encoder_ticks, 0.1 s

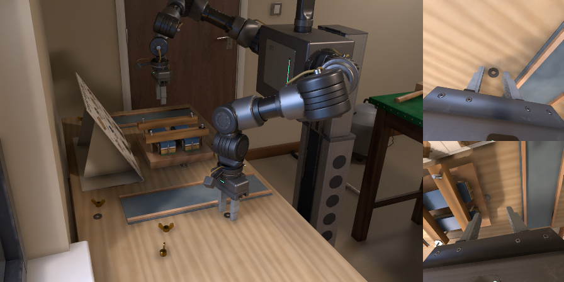R joints 118 28 -118 106 -70 20 -18, 519 -221 150, 0 0 -100, 5 -100 0, 56. L joints 106 53 -124 110 -67 1 -17, 464 395 14, 0 0 -100, 31 -95 0, 41. Torso joints 718. Base. Camera 817 1257 661, -30 -86 -42, -95 32 2
3394,2364,708,3251,1254,2278,1847,56,3248,2652,632,3304,1291,2062,1854,41,718,0,0,2048

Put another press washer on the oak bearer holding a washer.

3395,2364,708,3250,1253,2280,1847,56,3246,2653,634,3304,1292,2060,1853,41,717,0,0,2048
